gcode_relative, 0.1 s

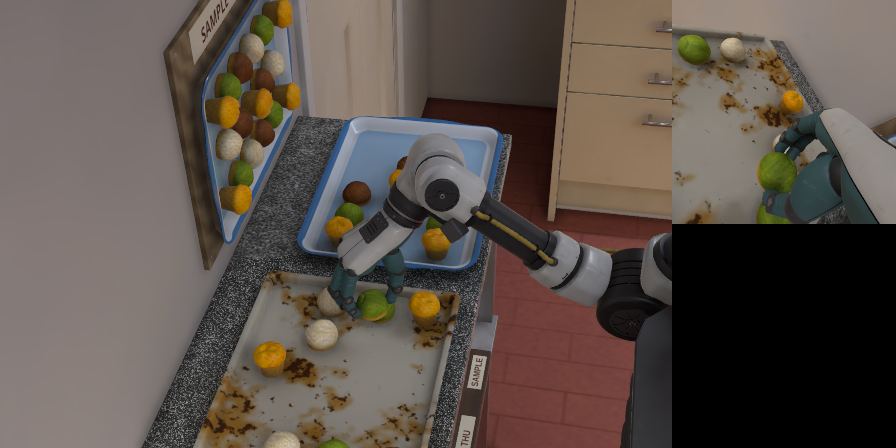R 505 -215 76, 0 0 -100, 83 56 0, 39, tips 15 19 124, 24 73 125, 6 73 125, -9 40 61, -21 39 55. Base. Camera 236 817 1112, 22 -73 -64, -97 -24 -6

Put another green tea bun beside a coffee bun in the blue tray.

G91 G1 X-3.0 Y-23.5 Z0.7 A0.0 B0.0 C-1.2 S23.6
M100 (thumb) -0.5 0.9 0.3
M100 (index) -0.4 -1.6 0.1
M100 (little) -0.4 1.1 -0.9
